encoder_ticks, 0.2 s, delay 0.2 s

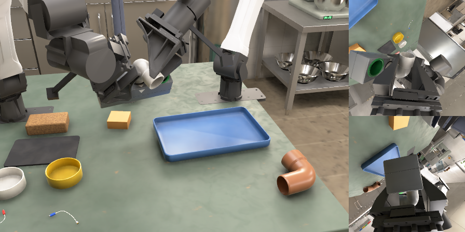R joints 37 13 97 67 32 -50, 232 -10 142, -49 69 -53, -84 -21 50, 50. L joints 49 -30 131 26 80 -70, 287 58 189, 39 -71 -58, 65 -23 72, 36. Camera 899 -20 478, -84 15 -53, 18 98 0
2473,2193,3152,2809,2414,1482,50,2602,1705,3535,2340,2955,1248,36

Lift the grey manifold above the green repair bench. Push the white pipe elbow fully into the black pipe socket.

2473,2191,3153,2805,2411,1479,39,2603,1704,3546,2334,2946,1244,31
